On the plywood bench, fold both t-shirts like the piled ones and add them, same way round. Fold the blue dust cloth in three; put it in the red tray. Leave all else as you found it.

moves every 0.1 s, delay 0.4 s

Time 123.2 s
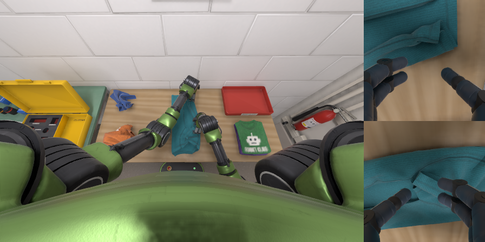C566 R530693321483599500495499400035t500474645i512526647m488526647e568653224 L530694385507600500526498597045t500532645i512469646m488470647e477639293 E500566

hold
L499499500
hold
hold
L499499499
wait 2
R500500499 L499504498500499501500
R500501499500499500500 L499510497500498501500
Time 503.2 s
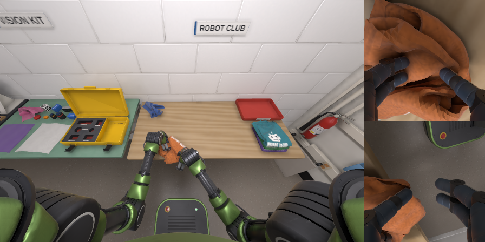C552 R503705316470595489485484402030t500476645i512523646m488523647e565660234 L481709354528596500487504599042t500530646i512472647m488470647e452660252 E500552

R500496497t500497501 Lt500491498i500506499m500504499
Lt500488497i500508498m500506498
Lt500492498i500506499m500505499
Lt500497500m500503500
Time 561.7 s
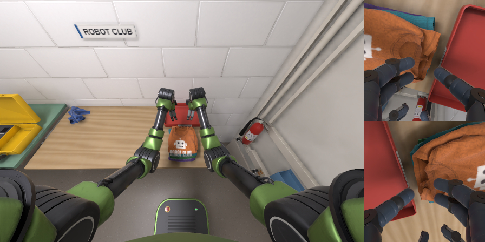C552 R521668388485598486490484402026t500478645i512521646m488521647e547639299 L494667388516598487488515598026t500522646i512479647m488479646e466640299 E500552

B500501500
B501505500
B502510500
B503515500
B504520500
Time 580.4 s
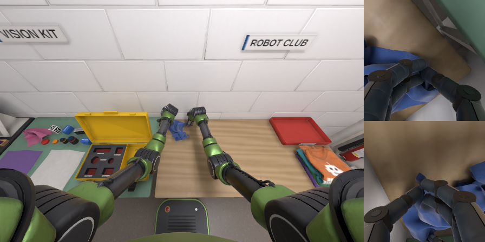C552 R523697396477597503496502400000t500489646i512504648m488504648e551645291 L479698396500600503439497579000t500504644i512494646m488493646e466641297 E500552

R517464484505501496500 L510464482505513500500
R516464483505500497500 L510464482505512500500
R516464483505500497500 L510464482505511500500
R515464482504500497500 L509464482505510500500
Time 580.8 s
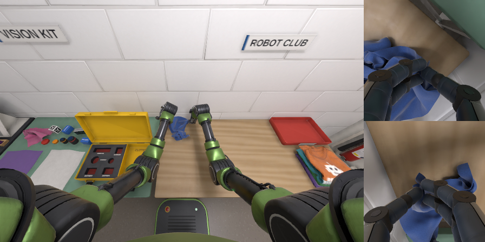C552 R527686393480598508496507400000t500489646i512504648m488504648e552647287 L482687392502600508449494586000t500504644i512495646m488493646e465645292 E500552

R515464482504501497500 L510464481505510500500
R515464482504501497500 L510464481504510500500
R515465481504501497500 L510465480504510501500
R515465480504500497500 L511464480504509501500
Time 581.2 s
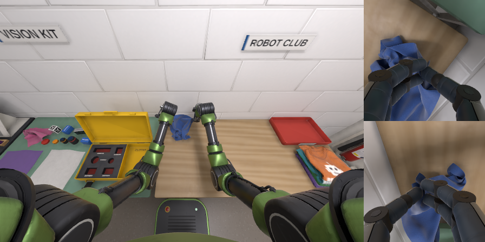C552 R533673387484598515496514401000t500489646i512504648m488504648e554651281 L485674386503599514463488592000t500504644i512495646m488493646e464649284 E500552

R515466479503500497500 L511465479504509501500
R515466479503500498500 L511466478504508501500
R514466478503501498500 L511466478504508501500
R514466477504501498500 L511467478504507501500
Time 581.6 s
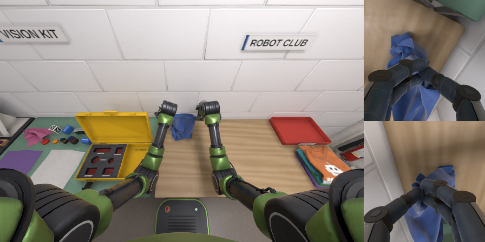C552 R538662381488597519496519402000t500489646i512504648m488504648e555652278 L489662380504598519473483595000t500504644i512495646m488493646e464651281 E500552

R514467476504500498500 L512467477504507500500
R514468477503500498500 L511468477504507500500
R512473480502500498500 L510473480503506500500
R509479485 L508480484502504501500
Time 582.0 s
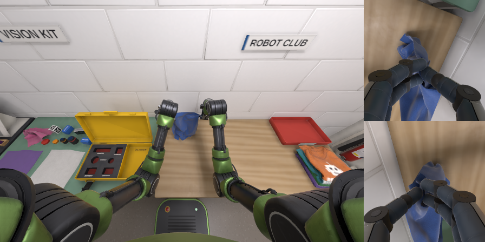C552 R542652375490597523496522403000t500489646i512504648m488504648e556653276 L492652374505597523481478596000t500504644i512495646m488493646e465651279 E500552

R505487490501500499500 L504488491
L502494495
hold
hold
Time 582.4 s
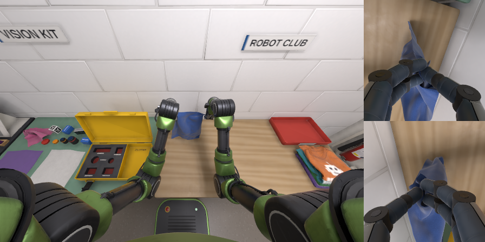C552 R547641368492596527496526404000t500489646i512504648m488504648e557653275 L496642367507596527489474596000t500504644i512495646m488493646e467652278 E500552

hold
hold
hold
hold
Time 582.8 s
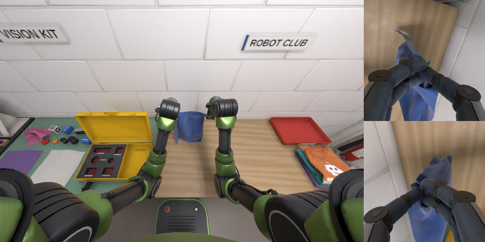C552 R548640367493596527496527404000t500489646i512504648m488504648e557653275 L496640366506596527490473596000t500504644i512495646m488493646e467652278 E500552

hold
hold
hold
hold
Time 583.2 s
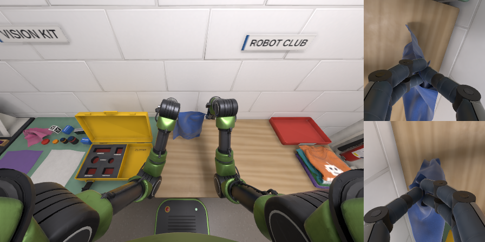C552 R548640367493596527496527404000t500489646i512504648m488504648e557653275 L496640366506596527490473596000t500504644i512495646m488493646e467652278 E500552

hold
hold
hold
hold
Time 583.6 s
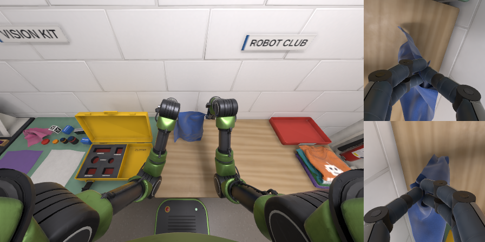C552 R548640367493596527496527404000t500489646i512504648m488504648e557653275 L496640366506596527490473596000t500504644i512495646m488493646e467652278 E500552

hold
hold
hold
hold
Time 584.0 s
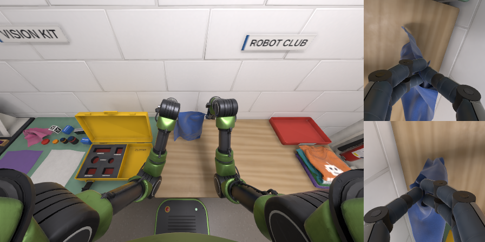C552 R548640367493596527496527404000t500489646i512504648m488504648e557653275 L496640366506596527490473596000t500504644i512495646m488493646e467652278 E500552

hold
hold
hold
hold
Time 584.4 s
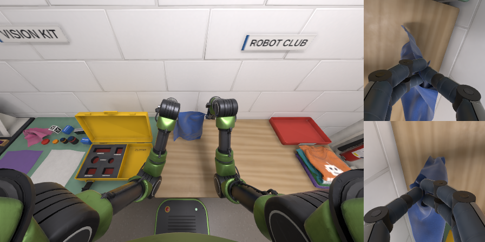C552 R548640367493596527496527404000t500489646i512504648m488504648e557653275 L496640366506596527490473596000t500504644i512495646m488493646e467652278 E500552

hold
hold
hold
hold
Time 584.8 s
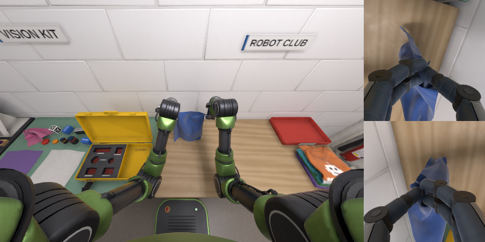C552 R548640367493596527496527404000t500489646i512504648m488504648e557653275 L496640366506596527490473596000t500504644i512495646m488493646e467652278 E500552

hold
hold
hold
hold
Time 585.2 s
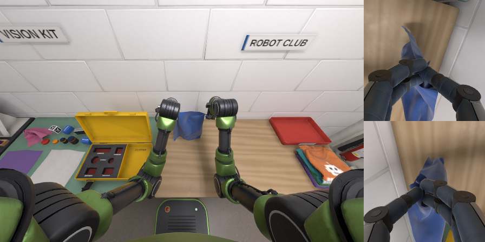C552 R548640367493596527496527404000t500489646i512504648m488504648e557653275 L496640366506596527490473596000t500504644i512495646m488493646e467652278 E500552

hold
hold
hold
hold
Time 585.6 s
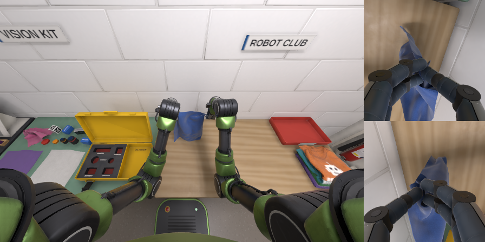C552 R548640367493596527496527404000t500489646i512504648m488504648e557653275 L496640366506596527490473596000t500504644i512495646m488493646e467652278 E500552

hold
hold
hold
hold
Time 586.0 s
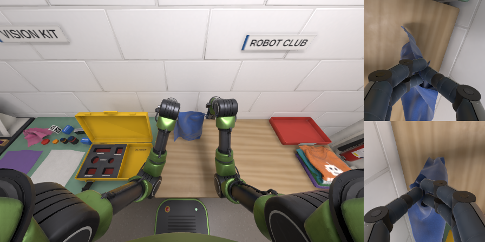C552 R548640367493596527496527404000t500489646i512504648m488504648e557653275 L496640366506596527490473596000t500504644i512495646m488493646e467652278 E500552

hold
hold
hold
B495495500
B488487500
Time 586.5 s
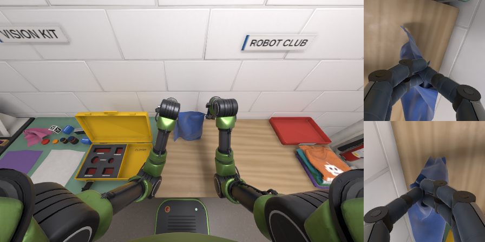C552 R548640367493596527496527404000t500489646i512504648m488504648e557653275 L496640366506596527490473596000t500504644i512495646m488493646e467652278 E500552

B480478500
R504498495 L504497495 B474471500
B467464500
B462458500
B458454500
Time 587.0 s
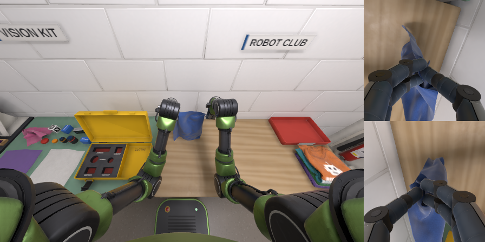C552 R548640366493596527496526404000t500489646i512504648m488504648e559653274 L497641365507596527490474596000t500504644i512495646m488493646e469651276 E500552

B456451501
B454450501
B454449500
B455450500
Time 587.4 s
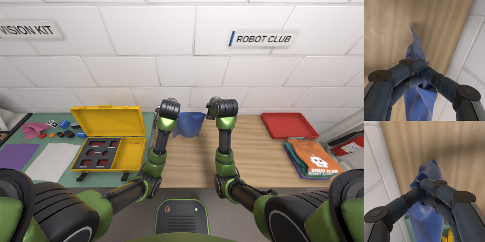C552 R548640366493596527496527404000t500489646i512504648m488504648e557653275 L496640366506596527490473596000t500504644i512495646m488493646e468652278 E500552

B457452500
B460456500
B465461500
B471468500
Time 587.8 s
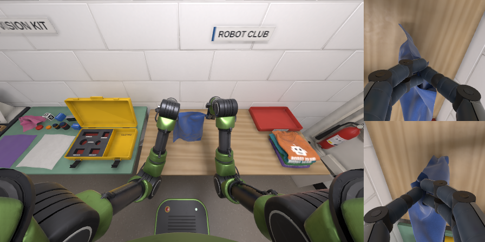C552 R548640367493596527496527404000t500489646i512504648m488504648e557653275 L496640366506596527490473596000t500504644i512495646m488493646e467652278 E500552

B477475500
B484483500
B492491500
hold
